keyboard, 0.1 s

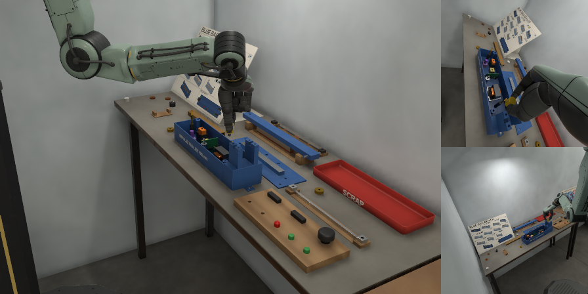R 36 499 1182, 1 100 0, 23 0 97, 6, tips 19 38 148, 21 72 150, 8 54 76, -14 52 67. Base. Camera 671, 1 43 90, 100 -2 0

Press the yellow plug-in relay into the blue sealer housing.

> a7 f8 w21 x6
